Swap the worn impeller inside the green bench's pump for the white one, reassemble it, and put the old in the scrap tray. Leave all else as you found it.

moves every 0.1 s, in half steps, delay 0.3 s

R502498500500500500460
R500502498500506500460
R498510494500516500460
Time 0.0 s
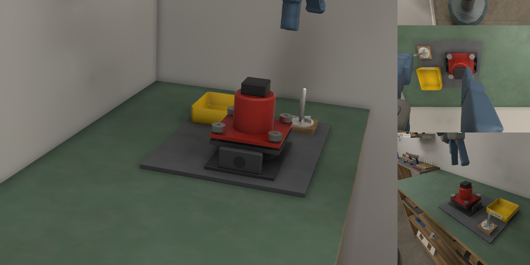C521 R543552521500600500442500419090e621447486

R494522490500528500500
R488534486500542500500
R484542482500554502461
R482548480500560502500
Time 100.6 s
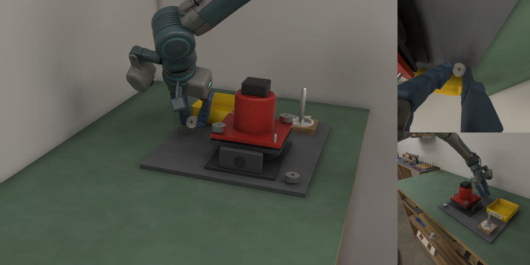C521 R498611557511586550406492534023e567503500

R504500500454500519500
R504500498454500517500
R504500498456500517500
R502500498456500519500
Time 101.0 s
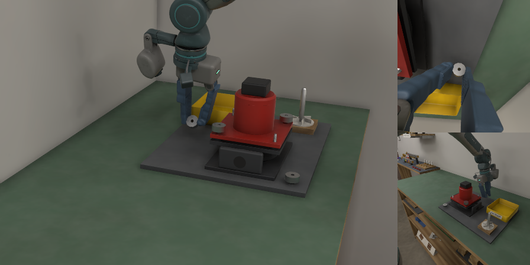C521 R498611557499598520407491537023e573498510

R504500496454500519500
R504500498458498517500
R504506498464498515500
R502514496476500510500
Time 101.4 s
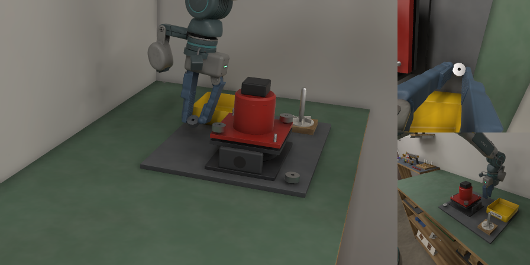C521 R498612557486598488409491540023e578501520

R502520496488500506500
R502520496496500502500
R502516498
R502510498
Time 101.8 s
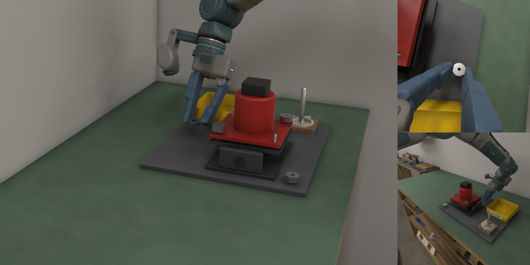C521 R498614557475590464410492542023e581509529

hold
hold
R502498498500500500517
hold
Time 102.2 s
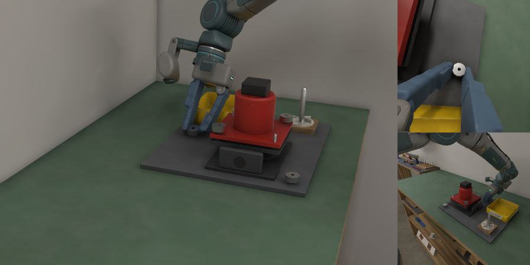C521 R498618557475589462410492542023e580512531

hold
hold
hold
hold
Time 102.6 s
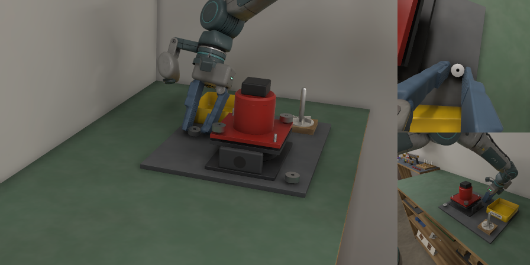C521 R498618557475589462410492542039e580512531

R500496498
R498494500
R496486500
R498472500500498498500
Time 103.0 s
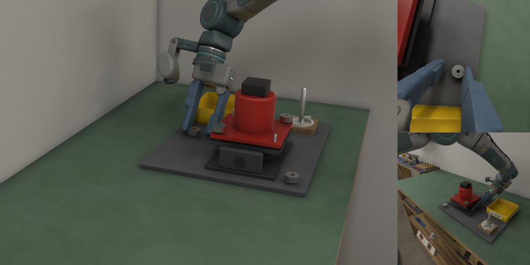C521 R498618557475589462410492542040e580512531

R502460498502498494500
R502458498508498492500
R502462498520498488500
R504464500532498482500
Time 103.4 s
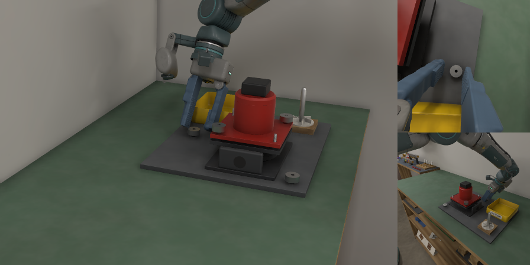C521 R497614558476589462409493541040e580512530

R504464500538500479500
R502466500540500479500
R502472500534498481500
R504480500524498484500
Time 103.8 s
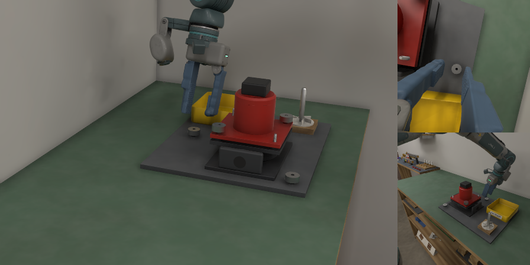C521 R498606558486596477408496539040e579504525

R504488502514500490500
R504494500
hold
hold
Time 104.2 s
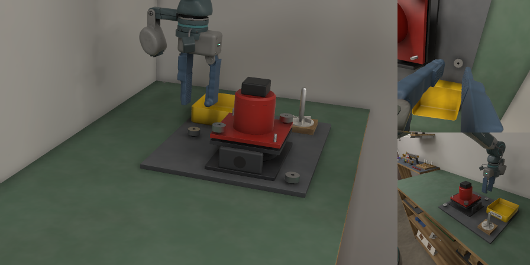C521 R498601558499600498408500538040e576500516

hold
hold
hold
R502498498
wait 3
R506482498500496500500
R512468494500490500500
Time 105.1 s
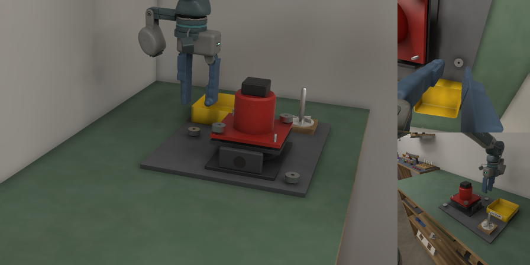C521 R498601558500600500408500538040e575500515

R524460488502476500500
R538462483500462500500
R550456479500448500500
R558450475500440500500
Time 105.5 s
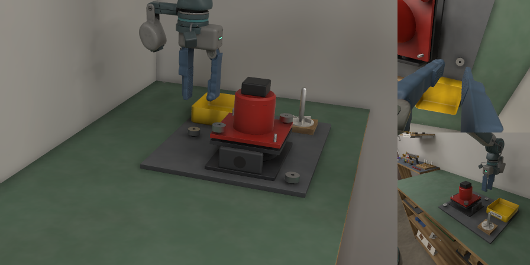C521 R499598557500600500406500533040e576497515

R562446473500434500500
R562448471500432498500
R562448471500434498500
R562446471500434498500
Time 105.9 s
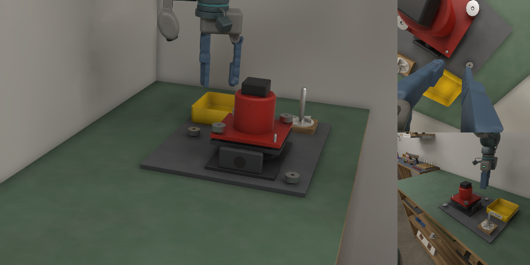C521 R510588552499600500400499494040e584483511

R562446473498434498500
R562446473498432498500
R562448471500432498500
R562448471500434500500
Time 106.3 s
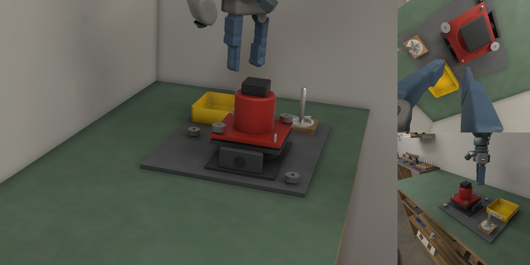C521 R523577546499600501415500447040e595468505

R562446471500434498500
R562452473498434498500
R556478475498440498500
R546512479500450498500
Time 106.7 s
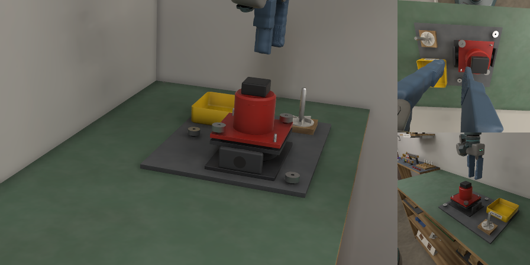C521 R535567540499600501451500413040e607457499

R528546486500470498500
R512566492500488500500
R504562498500496500500
R502544500
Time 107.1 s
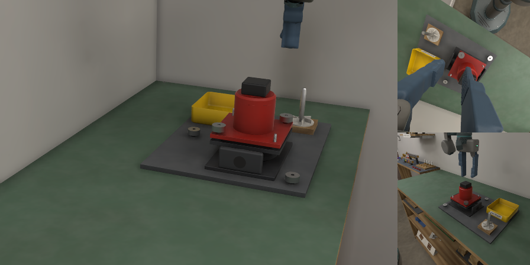C521 R546565535500600500490500400040e617450494

R502520498
R504504498
hold
hold
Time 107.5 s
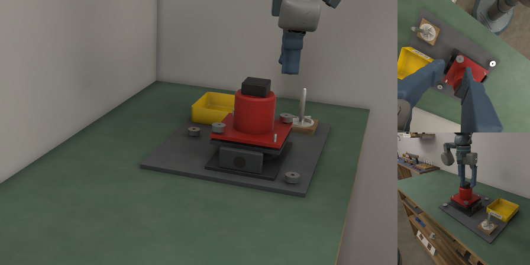C521 R547577535500600500494500400040e612453497

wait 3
R500498500
hold
R502498500
hold
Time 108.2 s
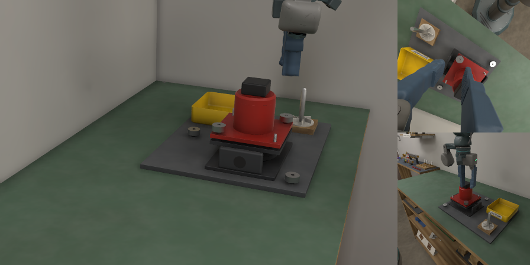C521 R547577535500600500493500400040e612453497

hold
R502516496
R502538494
R500564494
R500576496
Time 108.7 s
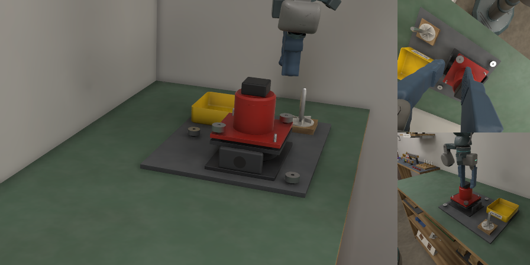C521 R547577535500600500493500400040e612453497

R502580498
R504572498
R504554500
R502534500
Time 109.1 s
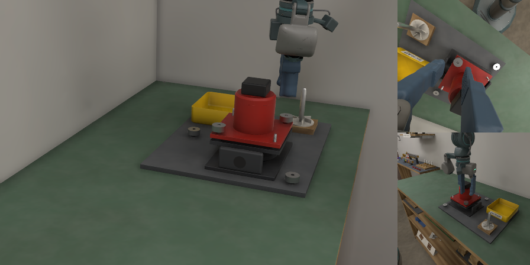C521 R546590534500600500493500400040e606458500

R502514500
R502504498
R502498498500500500500
hold
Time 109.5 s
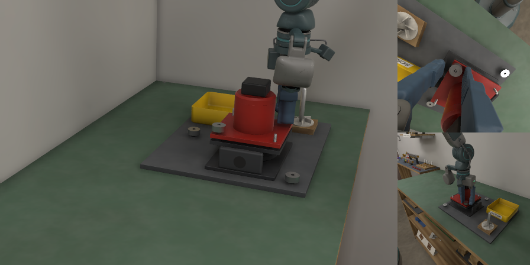C521 R547602534500600500493500400040e599464503

R502496502500500500460
R502498506
R506498510500492500500
R508498508500456500500
R512496500500418500500
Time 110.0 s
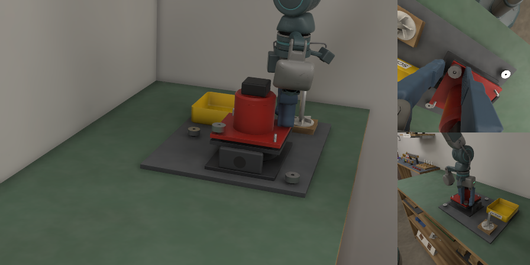C521 R547603534500600500493500400040e599464504

R514496502500398500500
R514496504500394500500
R512496506500394500500
R510496506500402500510
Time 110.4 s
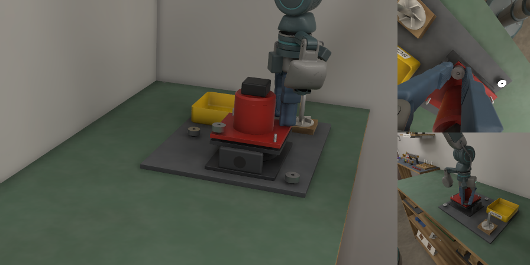C521 R548603535500600500524500403024e599464505

R510496504502438500500
R508496500502484500500
R504496496500534500500
R500498492500570500500
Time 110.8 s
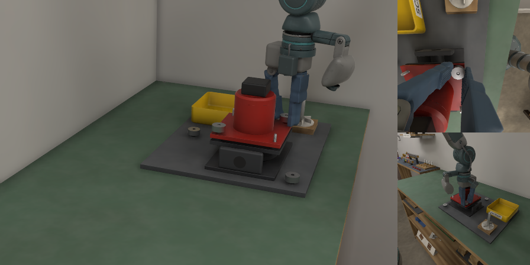C521 R550603536500600499585499447024e600464505

R498498492500586500500
R496498494500588500500
R496498494500588500500
R496498494500588500500
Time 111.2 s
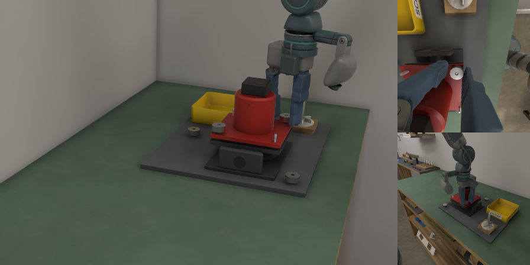C521 R550603536500600500575500434034e601463505

R494498494500588500500
R494498496500582500500
R498498498500552500500
R500498498500520500500
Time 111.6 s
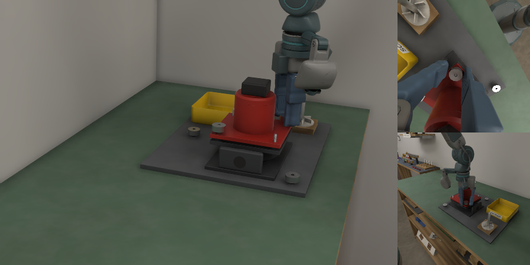C521 R549603535500600500519500402034e600463504

hold
hold
R504496502500498502466
R504496506500492502500
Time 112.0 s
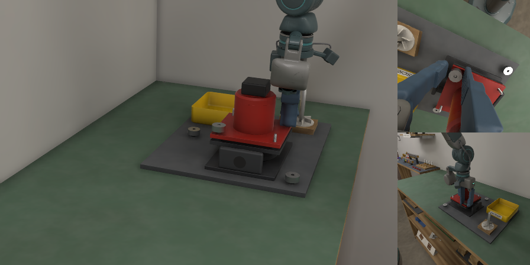C521 R548603534500600500479500402034e599464504

R508498506500456500500
R510498506500416500500
R512498508500398500500
R510498510502394500500
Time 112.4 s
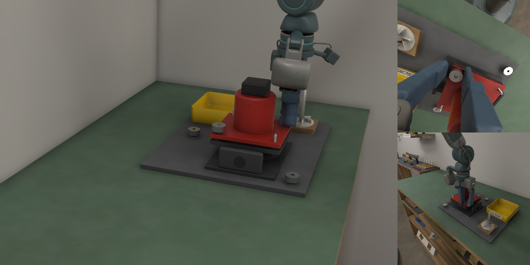C521 R548603535500600500482500402034e600463504

R508498512502394500500
R506498512502394500500
R504498514502394502500
R502498512502402502510
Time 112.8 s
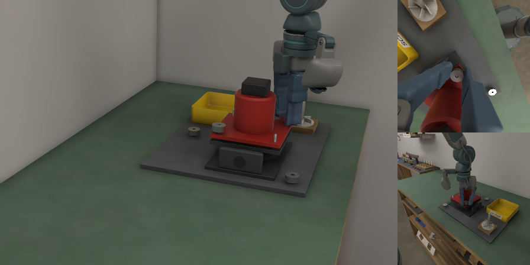C521 R550603536500600499548499412025e601463505

R502498508502438502509
R504498502502484502500
R504498494502540502500
R504498488502584500500
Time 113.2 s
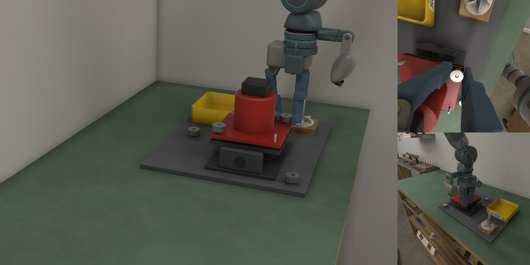C521 R551603538500600499595499470025e601464507

R500498484502604500500
R496498484500606500500
R494498486498606500500
R492498488500606500500
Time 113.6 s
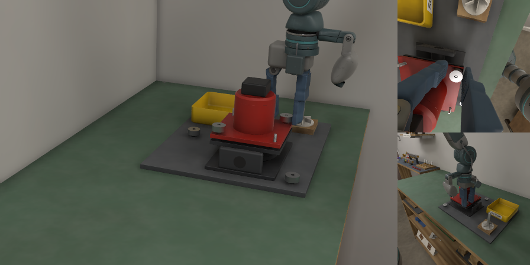C521 R552603538500600500587500451034e601463506

R490498492500606500500
R488496494500598500466
R494496500500562500500
R500498504500516500500
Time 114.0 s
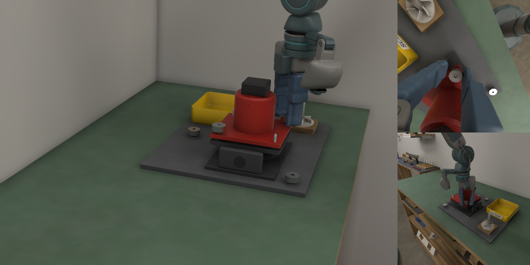C521 R550603535500600500527500404034e601463504

R508498506500460500500
R512498506500418502500
R512498508500396502500
R510498510502392500500
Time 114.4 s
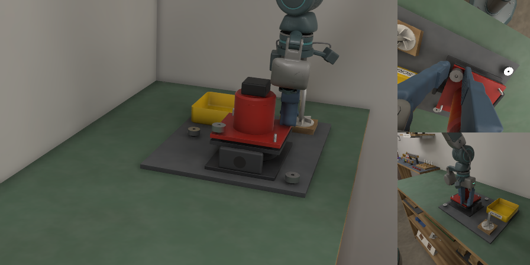C521 R548603535500600500482500402026e600464504

R508498512502392500500
R506498512502392500500
R504498514502392500500
R502498512502400500510
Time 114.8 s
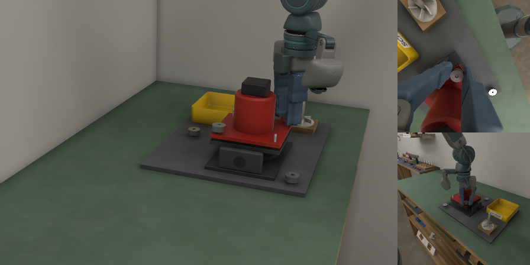C521 R550603536500600499547499412025e601463505

R502498508502436500509
R504498502502482502500
R504498494502538502500
R504498488500582500500
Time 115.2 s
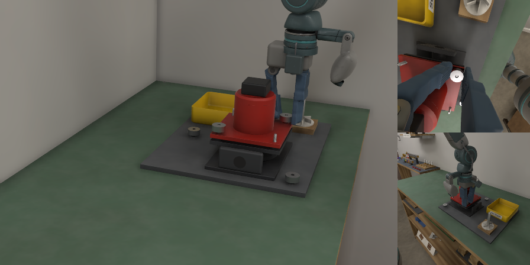C521 R551603538500600499595499469025e601464507

R500498484500602498500
R496496484500606500500
R494496486500606500500
R492498488500606500500
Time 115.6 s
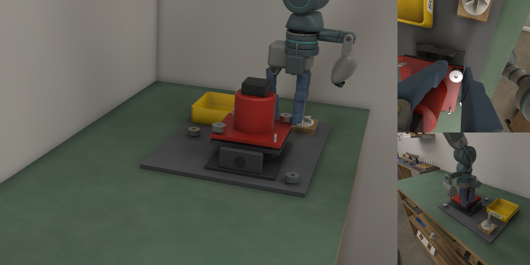C521 R551603538500600500587500451034e601463506

R490498492500606500500
R490498494500600500465
R494498498500564500500
R500498504500516500500
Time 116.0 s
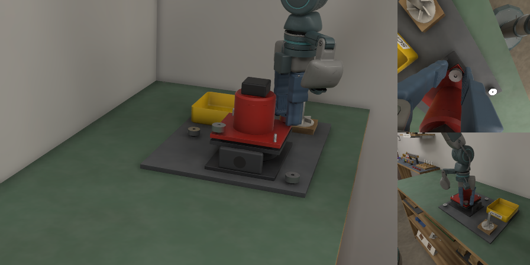C521 R550603535500600500527500404034e601463504

R508498504498460500500
R512498504500416502500
R512498508502396502500
R510496510502392500500
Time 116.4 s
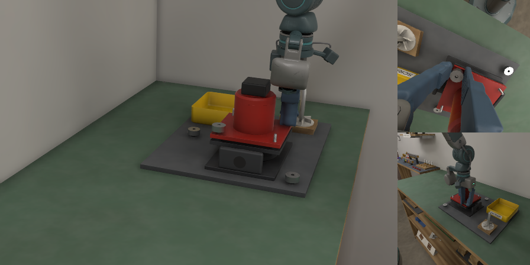C521 R548603535500600500481500402026e600464504

R508496510502394500500
R506498512502394500500
R502496512502394500500
R500496512502400500510
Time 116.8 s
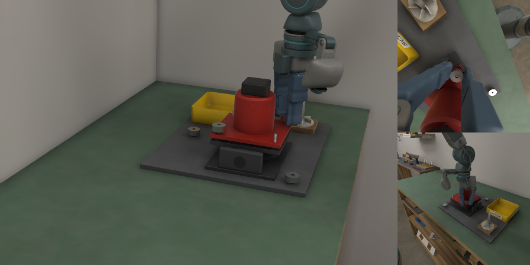C521 R550603536500600499548499412025e601463505

R502498508502438500509
R504498500502484502500
R504496494502540502500
R504496488500584500500
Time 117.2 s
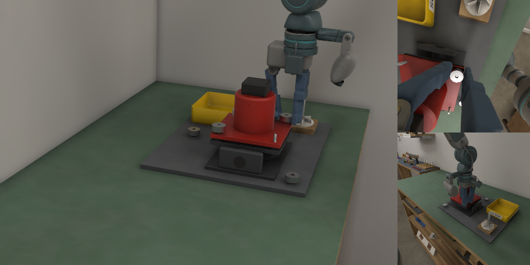C521 R551603539500600499595499470025e601464507

R500498484500604498500
R496498484500606500500
R492498486500606500500
R492498488500606500500
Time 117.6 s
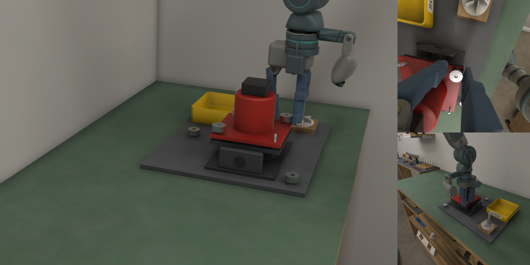C521 R551603538500600500587500451034e602463506

R490498492500606500500
R490498494500600500466
R494498498500562500500
R502498504500516502500
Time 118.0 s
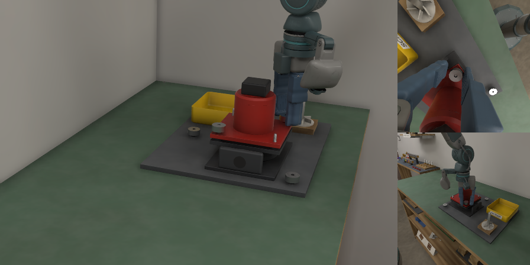C521 R550603535500600500527500404034e600463504

R508496502500460502500
R512496504500416500500
R512496506500396500500
R512496510500394500500
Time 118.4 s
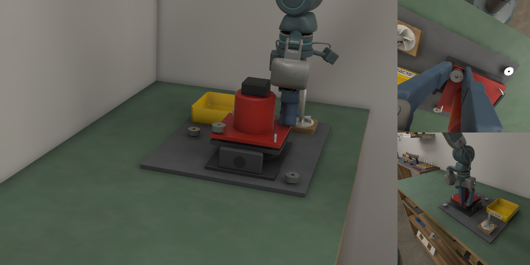C521 R548603535500600500481500402025e600464504

R508496510502394500500
R506496512502394500500
R504496512502394500500
R502496512502400500500
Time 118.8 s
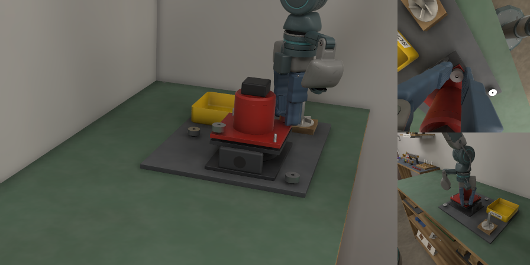C521 R550603536500600499548500412025e601463505

R500496508502438500500
R500496504502478500500
hold
R500496500500500502500
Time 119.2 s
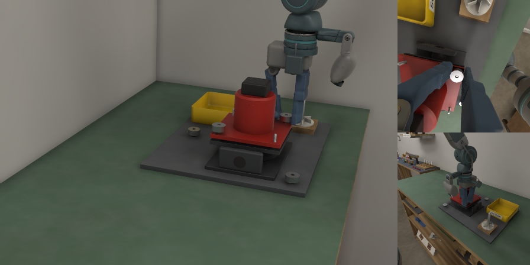C521 R551603538500600499595500470025e601464507

hold
hold
R504496500500502502510
R506496498500508502509
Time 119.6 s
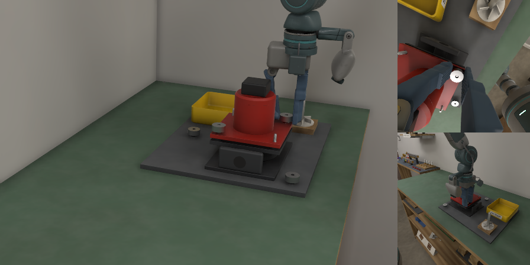C521 R551603539500600500598499480025e601464507

R506496494502544500500
R504498486502584500500
R498498484500604500500
R496498484500606500500
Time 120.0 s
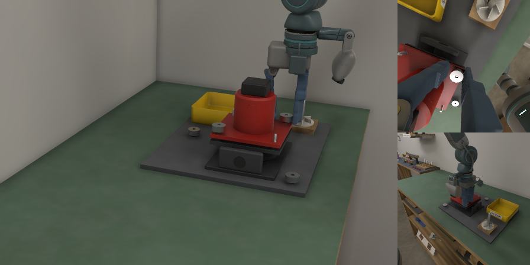C521 R551603539500600499598500478035e601463507

R494498486500606500500
R492498488500606500500
R490498492500606500500
R490498494500598502466
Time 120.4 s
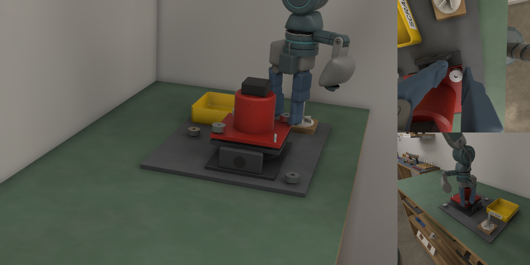C521 R551603536500600500562500421034e601463505

R494498498500562502500
R500496504498516500500
R508496504498460500500
R512496504500416502500
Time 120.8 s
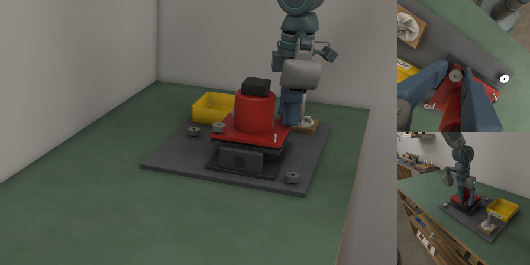C521 R549603534500600500490500401034e600463504

R512496506502396502500
R510496508502394500500
R508496510502394500500
R506496512502394500500
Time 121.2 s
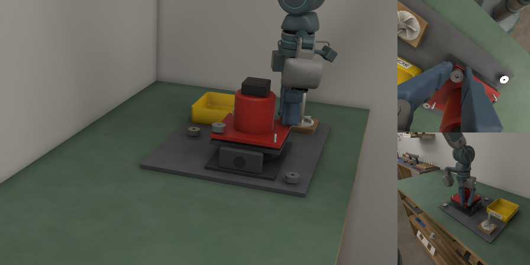C521 R549603535500600499510499401025e600463505

R504496512502394500500
R502496512502400500510
R502496508502436500509
R506496502502484502500
